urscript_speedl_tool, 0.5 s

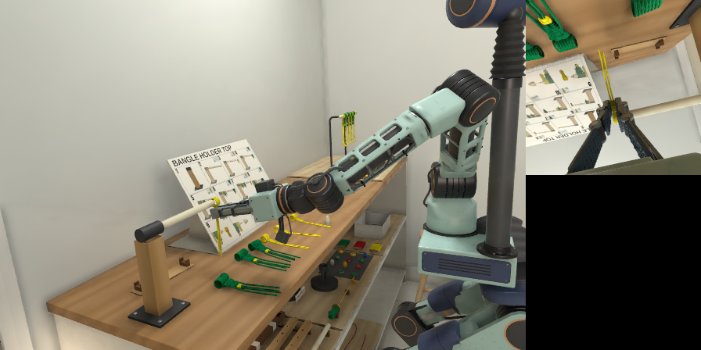R -126 275 887, -85 23 48, -49 0 -87, 11. Base. Camera 423, -2 21 98, 100 8 0

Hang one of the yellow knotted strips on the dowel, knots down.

speedl(in_tool([0.000, 0.109, 0.001, -0.01, 0.00, 0.00]), a=5)
rq_move(255)
set_base([0.000, 0.000, 0.000])
